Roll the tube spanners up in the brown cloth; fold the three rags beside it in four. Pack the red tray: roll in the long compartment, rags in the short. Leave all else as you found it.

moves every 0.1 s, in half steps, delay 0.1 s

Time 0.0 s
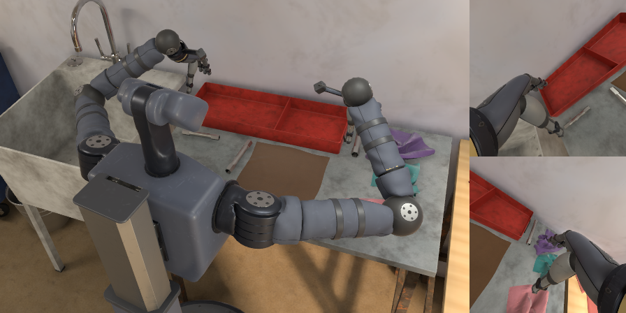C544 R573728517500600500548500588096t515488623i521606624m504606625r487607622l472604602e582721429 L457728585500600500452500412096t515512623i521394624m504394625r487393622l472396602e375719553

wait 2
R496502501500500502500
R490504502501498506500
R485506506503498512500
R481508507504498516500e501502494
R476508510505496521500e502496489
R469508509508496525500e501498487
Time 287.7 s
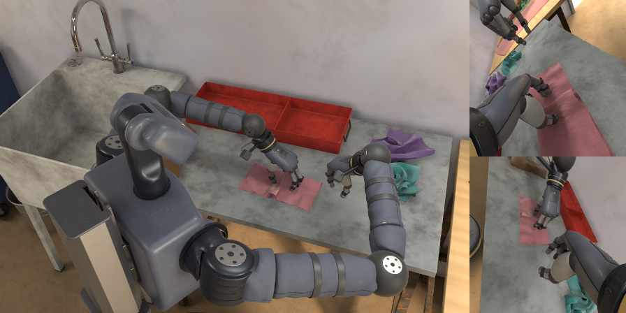C544 R559762489501600499448501585019t515523624i515571625m506543574r491540566l479539560e566724394 L522783517500600500409500542046t515484624i523424625m506423625r491460564l479460559e427724555

L495510503t501487498i500506499m500506499r499499498l500500498
L493510504t502479496i499511499m500510498r500500497l501500497
L493510504t502475494i499514498m500513497r500500497l501500497
L493508504t501483495i499512498r500500497
L493510504t500492498i500509499m500506499l500500498
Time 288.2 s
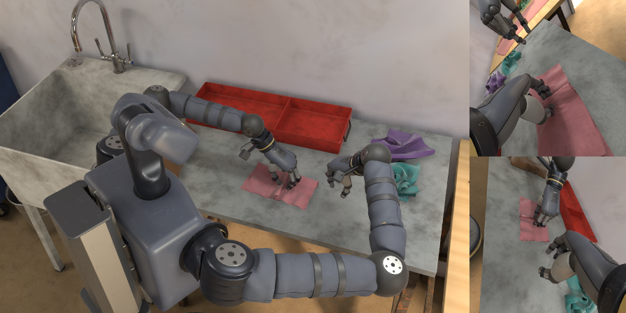C544 R559762489501600499448501585019t515523624i515571625m506543574r491540566l479539560e566724394 L521783518500600500409500542009t517459619i523434624m506436622r490460561l479461556e426724555

Lt500501501i500505500m500502501r500500497l500500498
L492510502t499504502i500503500m500500501l500500498
L490510502t499505502m500499501r500499497l500499498
L491510504t499504502i500502500m500499501l500500499
L493510504t500505502i500501500m500498501r500500502l500500501
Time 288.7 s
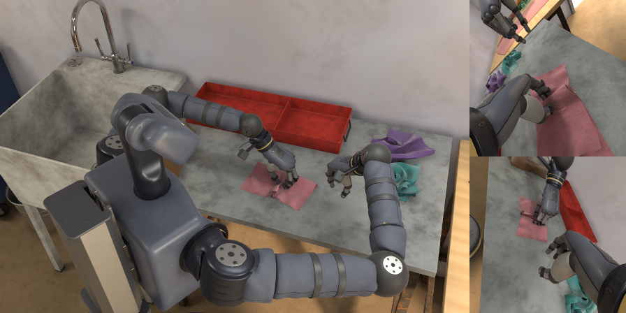C544 R559762489501600499448501585019t515523624i515571625m506543574r491540566l479539560e566724394 L520783518500600500409500542012t516463621i523436624m506437623r490459558l479460553e425724555

L493510504t500506502i500497501m500497501r500501509l500501507
L493512504t500498500i500500501m500501500r500501507l500501505
L491512504t501490498i500504500m500505499r499499502l500500501
L491512504t502481494i499509498m500510497r500500497l501499497
L491512504501500504500t503477490i499513496m499511496r500500497
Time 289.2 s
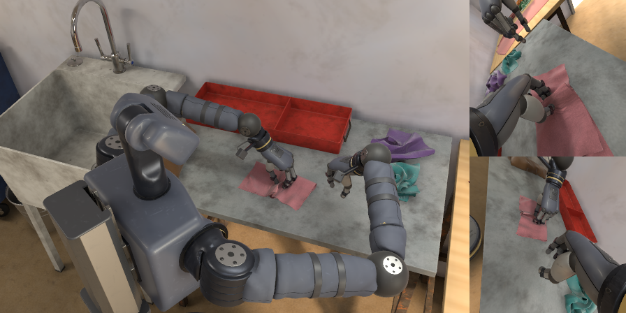C544 R559762489501600499448501585019t515523624i515571625m506543574r491540566l479539560e566724394 L519783519501600500409501542006t516459621i523436625m506440623r490459563l478461557e423724556

Li498513496m499509496r500500497l501499498
L493510504t501484493i499510497m500509497r500500497l500499498
L493510504l500500498
L493510504t501484493i499511497m500510497r500499497l500500498
L491510504t501483492i498512496m499511496l500499498
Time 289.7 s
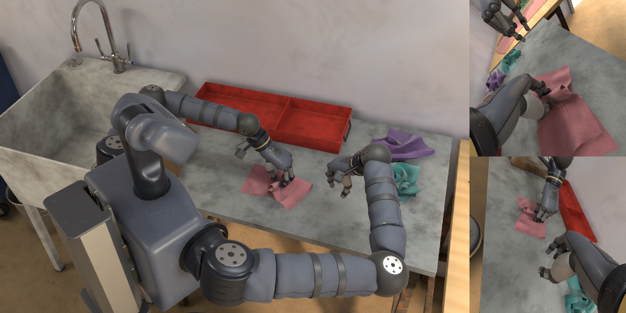C544 R559762489501600499448501585019t515523624i515571625m506543574r491540566l479539560e566724394 L518783519500600500409500542000t517454620i524440624m506442623r490460559l479460553e422724556

L491512504i498513496l500499498
L492512502t501482491m499511495r499499498
L492512502l500499499
L493512504m500511495r500499499
Lr500499499
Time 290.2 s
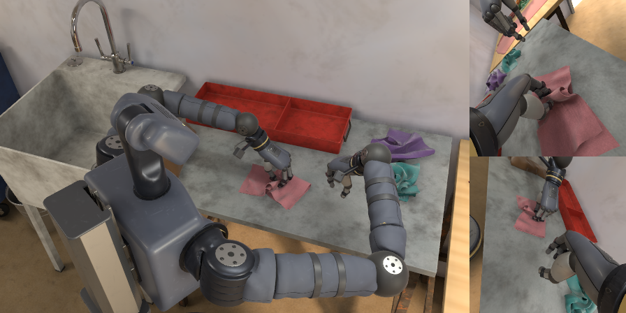C544 R559762489501600499448501585019t515523624i515571625m506543574r491540566l479539560e566724394 L517783520500600500409500542000t517454621i524441624m505443623r490458556l478458551e421724556

Lt502481491
Li497513496m499512495
hold
L496512501i497514495
L497512503t502480490
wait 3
L497508503
L497502503
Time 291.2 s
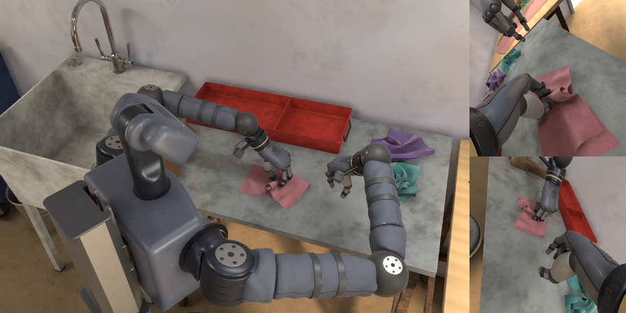C544 R559762489501600499448501585019t515523624i515571625m506543574r491540566l479539560e566724394 L517783519500600500409500542000t517455621i523441625m505443624r490457556l478458551e421724556

L497496503m500512494
L499490502
L500484500
L500482500
L500482500
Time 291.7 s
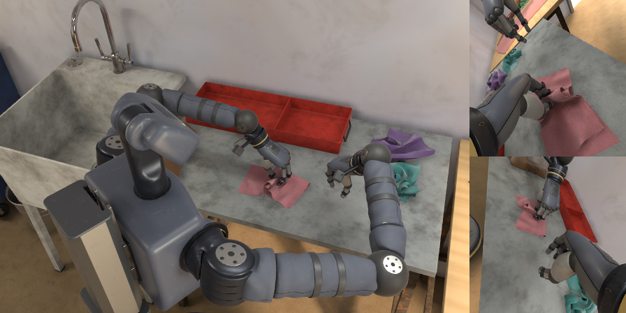C544 R559762489501600499448501585019t515523624i515571625m506543574r491540566l479539560e566724394 L516780520499600500409499542000t517454621i523441625m505444624r490457556l478458551e421723556

L500484500
L500484500
L500484500
L502486500
L500490500
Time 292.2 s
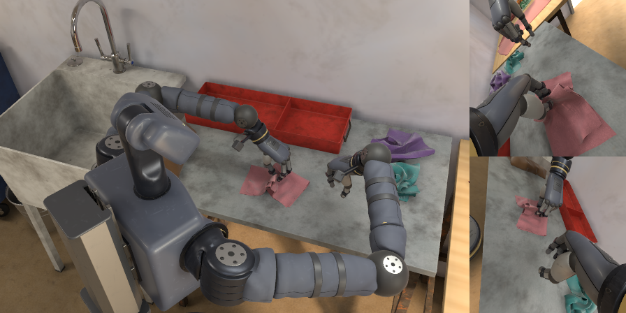C544 R559762490501600499448501585019t515523624i515571625m506543574r491540566l479539560e566724394 L517776520499600500409499542000t517454621i523441625m505444624r490457556l478458551e421721556

L500494498500502500500
hold
L500500500
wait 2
L500494500
L500484500
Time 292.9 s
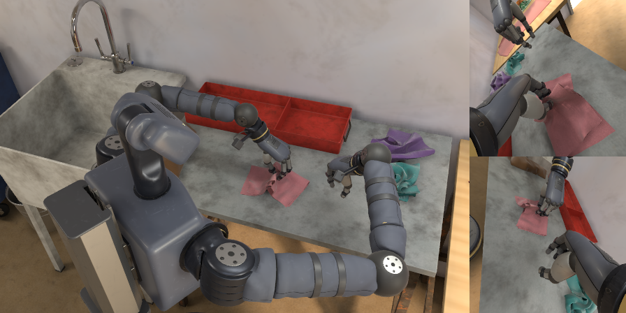C544 R559762490501600499448501585019t515523624i515571625m506543574r491540566l479539560e566724394 L517775520499600500410499543000t517454621i523441625m505444624r490457556l478458551e421721556

L500476500
L500472500500498498500
L500470502
L500470502
L500472502
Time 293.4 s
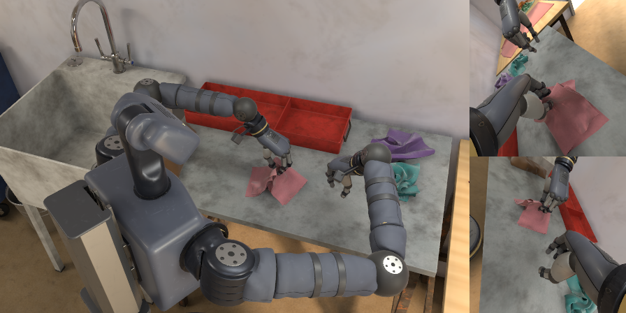C544 R559762489501600499448501585019t515523624i515571625m506543574r491540566l479539560e566724394 L517768520500600500409500542000t517454621i523441625m505444624r490457556l478458551e420718557

L501472504
L500470508
L498472511e496484501
L497474515e492484502
L496474517e494484501
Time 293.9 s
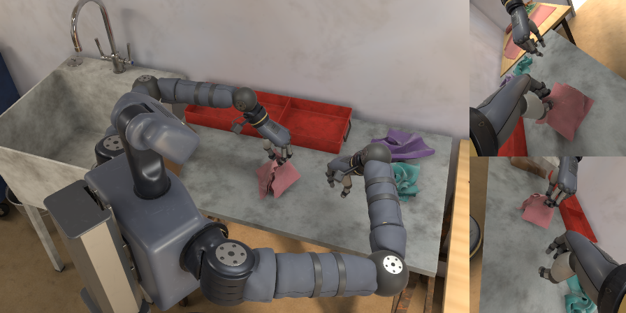C544 R559762490501600499448501585019t515523624i515571625m506543574r491540566l479539560e566724394 L517760522500600500409500542000t517454621i523441625m505444624r490457556l478458551e420714557

L495478520e488494501
L495480524e490494502
L495484522
L496486519
L499486513
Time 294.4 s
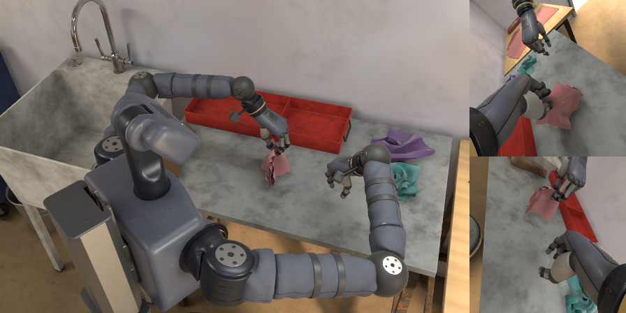C544 R559762490501600499448501585019t515523624i515571625m506543574r491540566l479539560e566725394 L515755528500600500409500542000t517454621i523441625m505444624r490457556l478458551e417712557

hold
hold
hold
hold
L500500500
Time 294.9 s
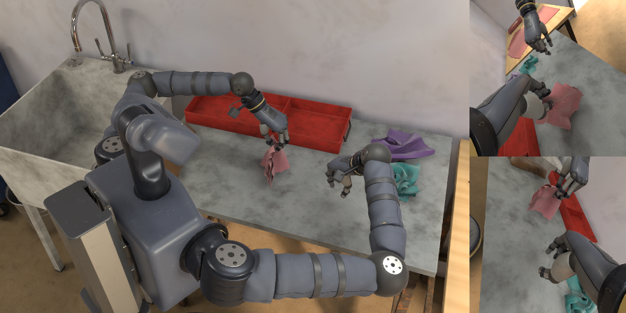C544 R559762490501600499448501585019t515523624i515571625m506543574r491540566l479539560e566725394 L515754529500600500409500542000t517454621i523441625m505444624r490457556l478458551e417712557

hold
hold
hold
hold
hold
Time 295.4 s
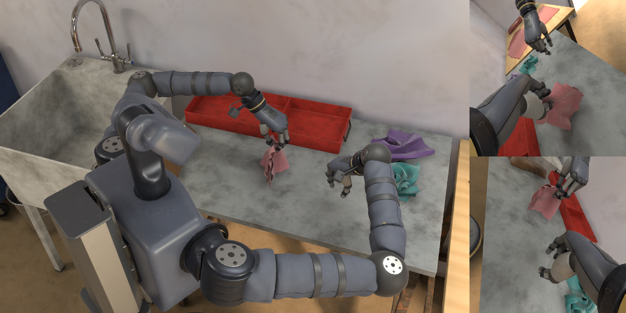C544 R559762490501600499448501585019t515523624i515571625m506543574r491540566l479539560e566725394 L515754529500600500409500542000t517454621i523441625m505444624r490457556l478458551e417712557

hold
hold
hold
L496502509500498498500
L492504516
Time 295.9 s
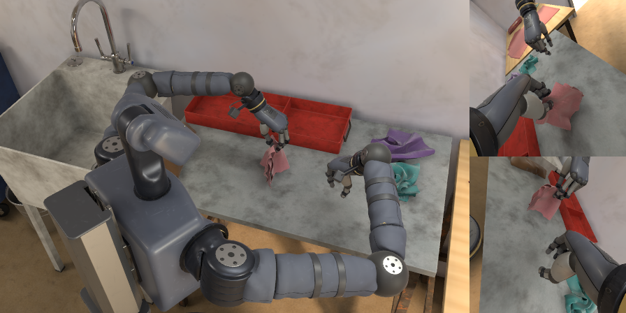C544 R559762489501600499448501585019t515523624i515571625m506543574r491540566l479539560e566725394 L515754529500600500409500542000t517454621i523441625m505444624r490457556l478458551e417712557

L491504521500500498500
L491504523
L489506523500500498500
L487506524499500496500
L485506524497500497500
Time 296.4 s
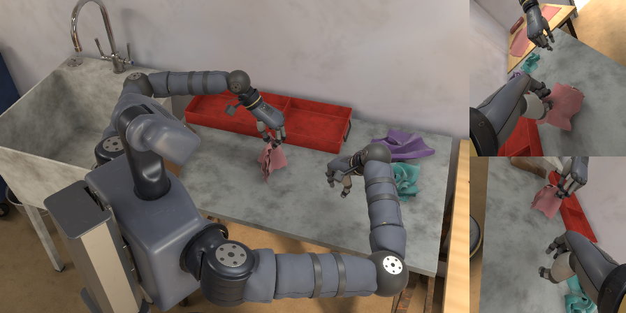C544 R559762489501600499448501585019t515523624i515571625m506543574r491540566l479539560e566725394 L513755535502600499409502541000t517454621i523441625m505444624r490457556l478458551e412714557

L485506524497500497500
L483508523499500496500
L481508523499500496500
L479508524499500496500
L477508524499500496500
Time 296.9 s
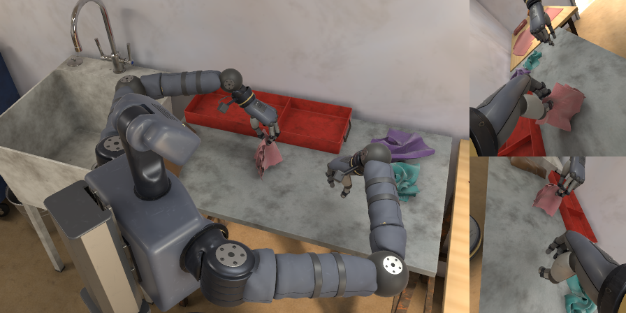C544 R559762489501600499448501585019t515523624i515571625m506543574r491540566l479539560e566725394 L508757542506600498409506541000t517454621i523441625m505444624r490457556l478458551e405716557

L477508524497500497500
L477510524497500497500e474496496
L475510525499500496500e472500494
L473510523499500496500e468502493
L472514521497500495500
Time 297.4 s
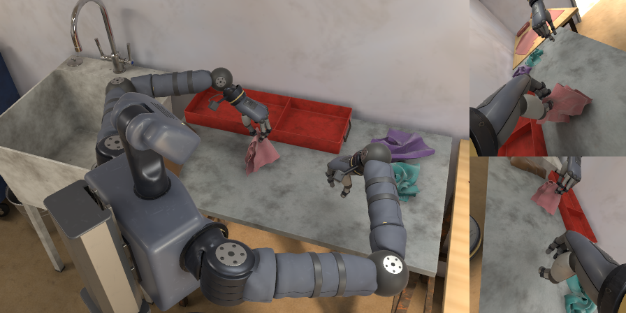C544 R559762489501600499448501585019t515523624i515571625m506543574r491540566l479539560e566724394 L502760549510599496409510541000t517454621i523441625m505444624r490457556l478458551e397717555

L472514521497500495500
L472514519499500494500
L473514517499500494500
L473516517497500495500
L473518517497500495500
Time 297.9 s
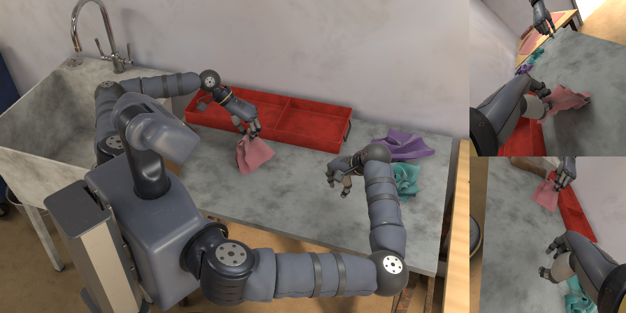C544 R559762489501600499448501585019t515523624i515571625m506543574r491540566l479539560e566724394 L494764554515599494410516541000t517454621i523441625m505444624r490457556l478458551e389718553

L473522517497500495500
L473522517497500495500
L475520514498500492500
L475520514498500492500
L475522514497500495500
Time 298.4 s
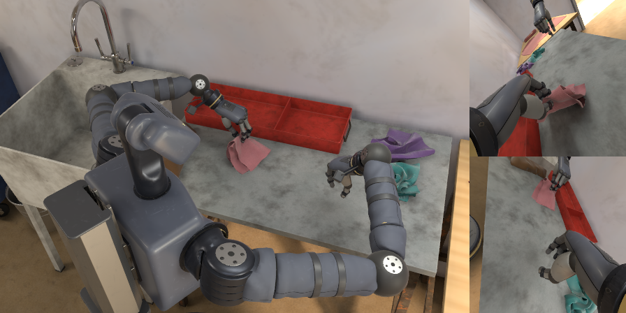C544 R559762490501600499448501585019t515523624i515571625m506543574r491540566l479539560e566724394 L488769558520597491411522540000t517454621i523441625m505444624r490457556l478458551e384719551

L475522514497500495500
L476520512497500495500
L476518512499500494500
L478518511499500496500
L478518510497500497500
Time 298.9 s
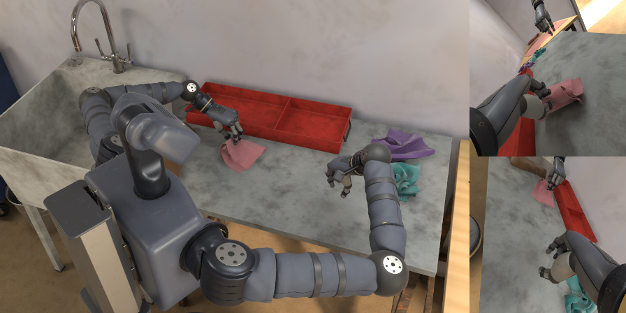C544 R559762490501600499448501585019t515523624i515571625m506543574r491540566l479539560e566724394 L481775562526596489413528540000t517454621i523441625m505444624r490457556l478458551e379719549

L480518509497500497500
L480516511499500496500
L482514511499500496500
L482516509499500496500
L485514508499500496500
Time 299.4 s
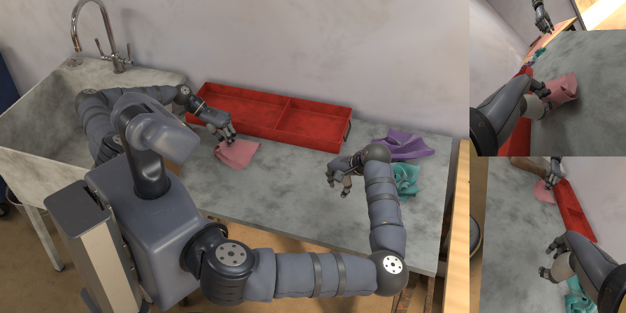C544 R559762489501600499448501585019t515523624i515571625m506543574r491540566l479539560e566724394 L475780565530595487414533539000t517454621i523441625m505444624r490457556l478458551e376720548

L487512507
L491508504
hold
hold
hold
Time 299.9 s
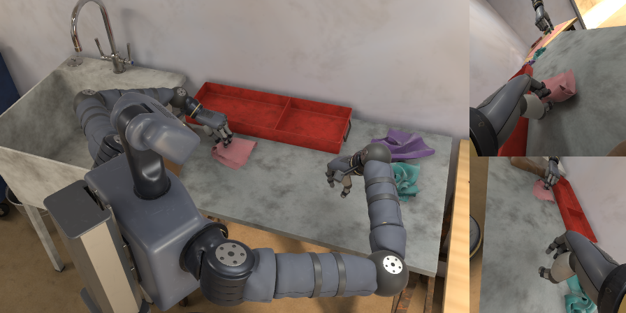C544 R559762489501600499448501585019t515523624i515571625m506543574r491540566l479539560e566724394 L473782567531594486414534539000t517454621i523441625m505444624r490457556l478458551e375720547

hold
L500500500t501484493i499512496m501509496
L498500500t501486494i499511496m501508496
Lt500492497i499508498m501506498r500501502l500501501
L496498501t498504501i500502499m500499500r500502507l501502505
L496498501499500502500t498512502i500498500m500496501r500502506
Lt497513502i500497500m500494501l500501504
L498498500t498513502i500494501m500493501r500500502
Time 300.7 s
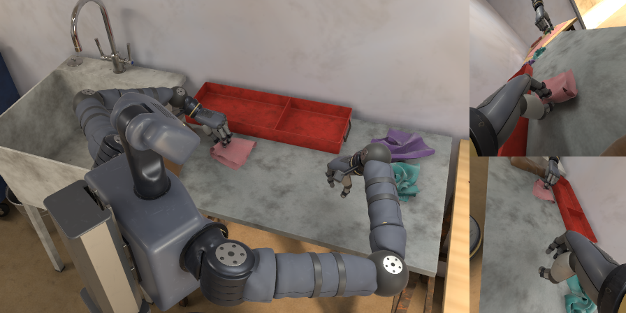C544 R559762490501600499448501585019t515523624i515571625m506543574r491540566l479539560e566724394 L472782567530594486414533539006t516462623i524441625m506441625r490460562l479460555e375720547

L499498502t499507501r500500502l500500502
L499498502502500501500t500504500i500496500m500496500r500500502
L498498500t501503500i500497500m500497500r500500502
L496498501t501503500i500496500m500496500r500500502l500500501
Lt500503500r500500502
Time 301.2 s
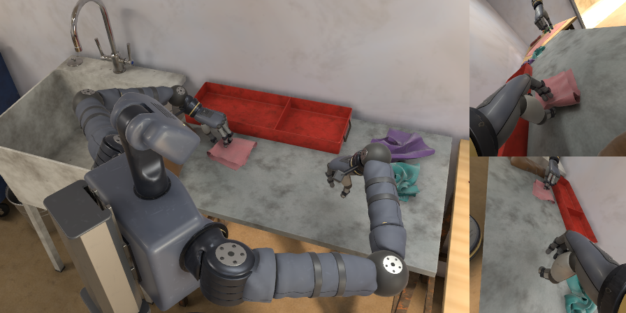C544 R559762490501600499448501585019t515523624i515571625m506543574r491540566l479539560e566724394 L472781567529595487414532539022t515472624i523435625m506434625r490460564l478460558e375719547

L498498500500502502500t500504500i500496500m500496500
L498498500l501500501
hold
Ll501501501
hold
hold
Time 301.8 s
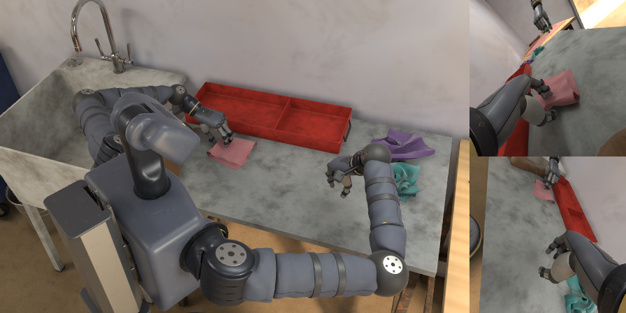C544 R559762490501600499448501585019t515523624i515571625m506543574r491540566l479539560e566724394 L471781567528595487414531540032t515477624i524430626m506429625r490460566l479461559e375719547

L495488503500500502500
L489476507501500506500
L487468505504498509500
L489466505505498511500
L493462504505500511500
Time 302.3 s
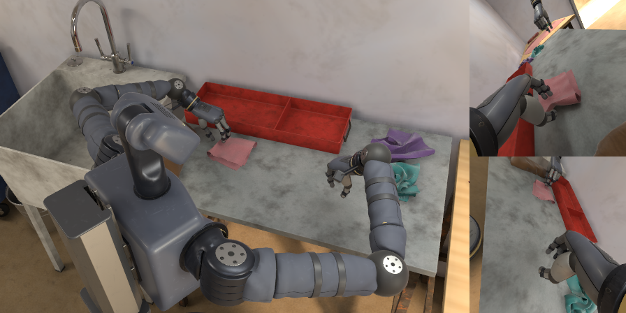C544 R559762489501600499448501585019t515523624i515571625m506543574r491540566l479539560e566724394 L468775569523597489412525540032t515477624i524430626m506429625r490460566l479461559e373717546

L496460501505500513500
L500456498508496515500
L503456495508494515500
L505458495506492515500
L506462492506490517500
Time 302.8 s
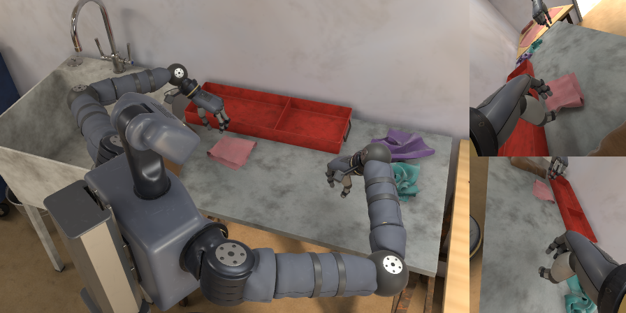C544 R559762489501600499448501585019t515523624i515571625m506543574r491540566l479539560e566724394 L468763569510599496408510537032t515477624i524430626m506429625r490460566l479461559e373714546

L506466492506490515500
L506472492503492514500
L505482495502494508500
hold
hold
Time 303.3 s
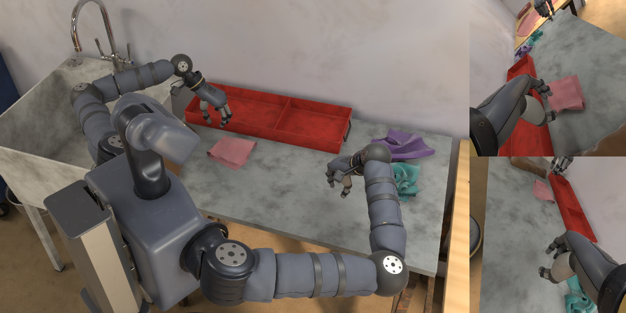C544 R559762489501600499448501585019t515523624i515571625m506543574r491540566l479539560e566724394 L469757567500600500405500531032t515477624i524430626m506429625r490460566l479461559e375714547

hold
Lt500501500i500498500m500501500
Lt500508502i499490502m499510494
Lt500521502i496478502m499519479
Lt500529500i494471499m500525461
Lt500527497i493476496m500516459
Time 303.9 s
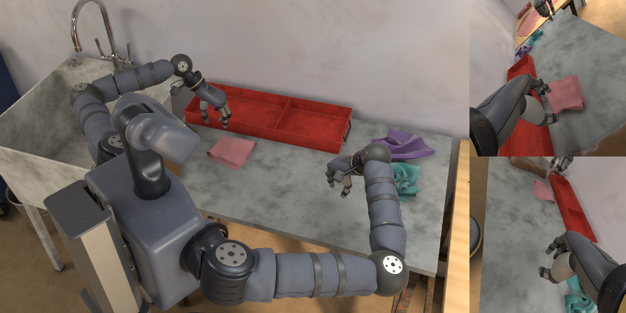C544 R559762490501600499448501585019t515523624i515571625m506543574r491540566l479539560e566724394 L469757567500600500405500531052t515496627i520408628m505450603r490460566l479461559e374714547

Lm501505475
Lm501502491
Lm500500495
hold
R505500505500504500500 Lt501497501i500503501m500500497
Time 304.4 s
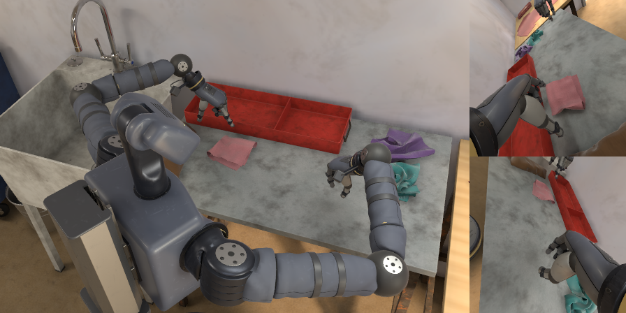C544 R559762490501600499448501585019t515523624i515571625m506543574r491540566l479539560e566724394 L469757567500600500405500531072t515512623i515395624m506456576r490460566l479461559e374714547

R515500513500512500500 L503496495t501492502i500508502m500500497r500500498l500500498
R522500521500520500500t501503500i501498500r500501500 L504494493500502500500t500497501i499503501m501500500r500500499l500500501
R525500527500522500500t501507499i501494499m500500497r500501498l500500498 L506494492i500499500r500500501l500500501
R529502528500524498500t500502500i500499500m500500499r499500500l500500499 L506494492t499500500i500499500m500500501r500500501l500500501
R529502528500524498500t500498500m500500501l500499500 L508492490t500499500
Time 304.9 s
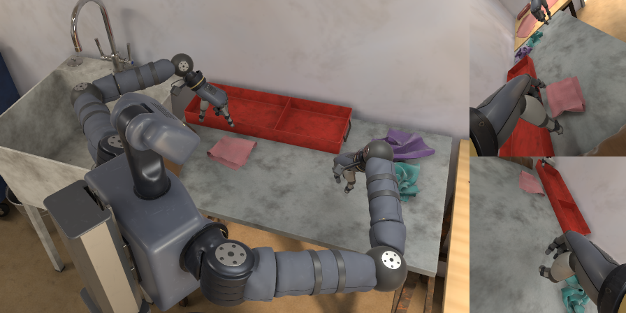C544 R565762495501600498464502593013t515527624i516567625m506543572r490540565l479539559e566724397 L470756566500600500405500532066t515508624i515398625m507456574r490460566l479461560e375714548

R531502527500526500500r500500501l500500501 L509492486t500497501i500503501
R534504529500526500500 L510492483t500488503i500512503m500500498r500500498l500500498
R532504531500526500500t500502500i500498500 L512492481t500496500i500503500m500501500r500500499l501500500
R532504531500526500500t501507499i501494499m500500498r500500498l501500498 L514494480t500499499m500500501r500500501e505494505
R532504529500526498500t500502500i500499500m500501500r499500500l501500500 L513494478t500503498i500497498m500500501r500500501l500500501
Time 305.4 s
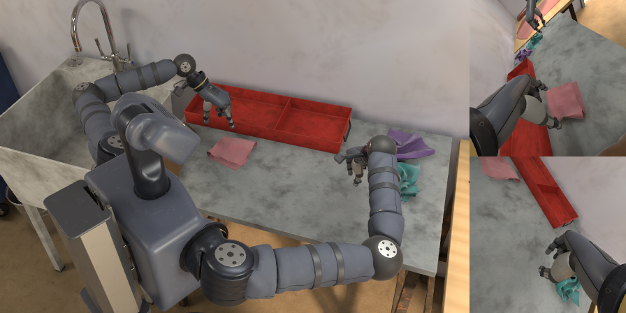C544 R574763504499600497488502599014t515526624i516567625m506543574r490540565l479539559e565723404 L473754561500600500405500532055t515501625i515405626m506457574r490460565l479461559e376713548

R534506529500526498500t500505499i500496499m500500499r500500499l500500499e496488526 L515492476t500499499i500502499
R534506529500524500500t499497501i499502501m500500501r500500501l500500501 L517494475t500496500i500504500
R533506527502522500500 L517494475t500495500i500505500
R531510527500522498500t500497501r500500501 L516496473t500495500i500505500
R529512526500520498500 L518496471500502500500t500496500i500505500
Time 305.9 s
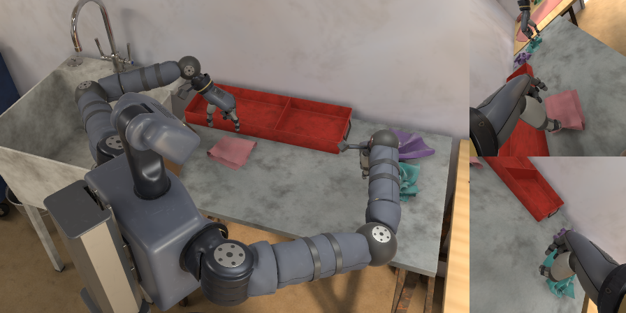C544 R583765510499600497509503600015t515526624i515568626m506543574r490540566l479539559e564721410 L477753555500600500405500532051t515498624i515409625m506456574r490460566l479461560e378713549

R528514524502518500500 L520496471t500496500i500505500
R528522522502518500500 L519496469t500496500i500505500
R526526521500516498500 L521496466t500491500i500505500
R523528519500514498500 L523496466t500496500i500505500
R521530518500512500500 L523498466t500491500i500505500
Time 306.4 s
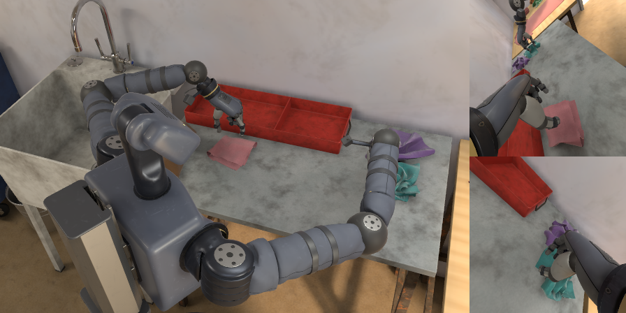C544 R591770517499600497525503597015t515526624i515568626m506543574r490540566l479539559e561722419 L482752546500600500405500533038t515490625i515417625m506456574r490460566l479461560e382714551

R520530516500512500500 L521498466t500497500i500505500
R520528514500510500500i500499500 L519498467t500497500i500505500
R517528512500508498500 L517498469t500497500i500505500
R511520510501506498500 L513498478
Rt500501500 Lt500496500
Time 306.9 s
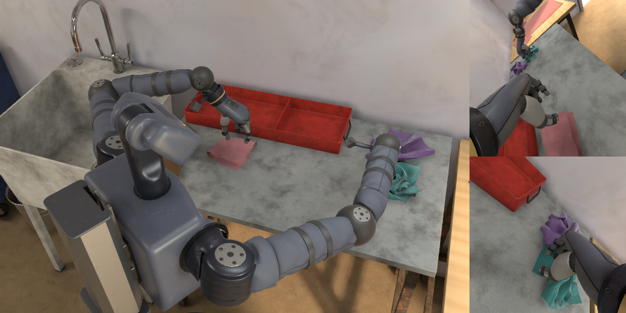C544 R596779521499600497535503594015t515526624i515567626m506543574r490540566l479539559e556726427 L488751537500600500405500533028t515483625i515425625m506456574r490460566l479461560e388715553

L501500498t500495499i500506499
R500498500500500500500 Lt500498500i500501500
Lt500496499i500505499l500500499
R500500500 Lt500501500i500498500l501500500
hold
R501502498
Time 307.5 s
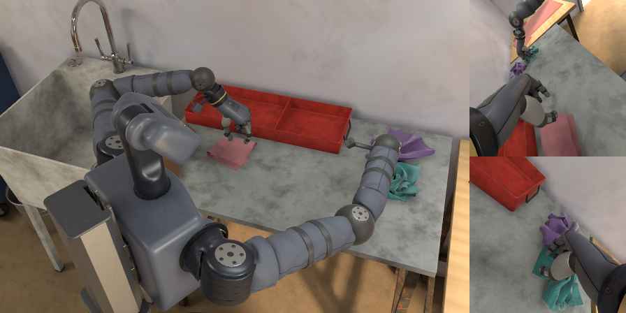C544 R596779521499600498535503594014t515527624i515567626m506543574r490540566l479539559e556726427 L488751537500600500405500533022t515479624i516428625m506456574r490460566l479461559e388715553

R501506498
R502510500
R502512500
R502512500
R502512500
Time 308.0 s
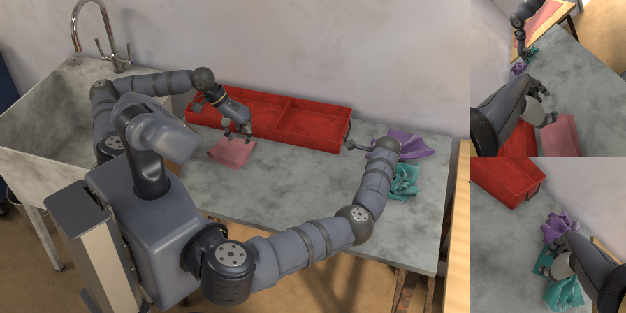C544 R597781521499600498535502594014t515527624i515567626m506543574r490540566l479539559e555727428 L488751537500600500405500533024t515481624i516426625m506456574r490460566l479461560e388715553

R500508498
hold
R500500500
hold
hold
R500500500
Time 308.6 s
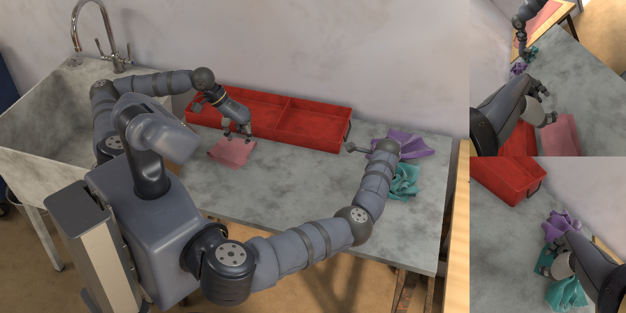C544 R597783521499600498535502594014t515527624i515567626m506543574r490540566l479539559e555727428 L488751537500600500405500533024t515481624i516426625m506456574r490460566l479461560e388715553

R500502500
hold
R500504500
Rt500503499i500496499
Rt501508498i501492498m500500498r500500498l500500498
R500506498t500510498i501490498m500500497r500500497l501500497
Rt500508498i501492498m500500497
Rm500500497r500500497l501501497
Rt500501500i500499500m500500497r500500497
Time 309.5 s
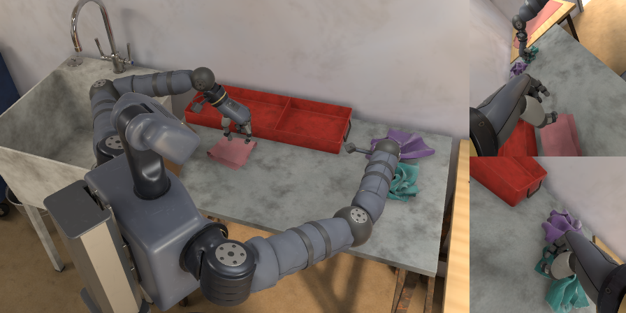C544 R597783521499600498535502594000t515536622i516557623m507543571r490540563l479539557e555728428 L488751537500600500405500533024t515481624i516426625m506456574r490460566l479461560e388715553

R500502500t500498501i499502501m500500497l500500498
R500504500t500496502i499504502m500500497r500501498l500501498
Rm500500499l500500499
Rm500500501r500501500l500500501
Rr500500501
